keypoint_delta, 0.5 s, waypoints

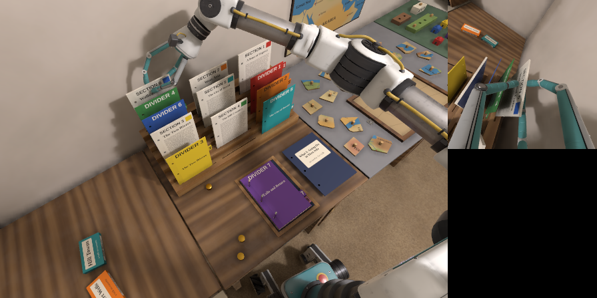R -258 508 565, -74 63 -24, -41 -13 90, 20, tips 0 -16 200, 14 8 199, -14 8 199. Base. Camera 1607, -7 84 54, 100 9 0

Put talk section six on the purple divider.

R500501500496498511506501489t500508500i495497500m505497500 B500500500
